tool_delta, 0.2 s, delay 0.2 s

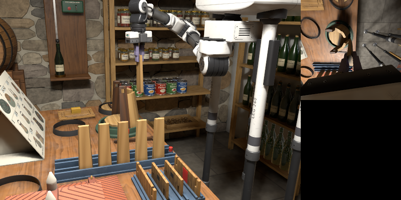R -47 174 1224, 3 100 0, 83 -2 55, 12. Base. Camera 502, 0 29 96, 100 -2 0

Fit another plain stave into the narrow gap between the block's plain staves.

R510505607499500523488
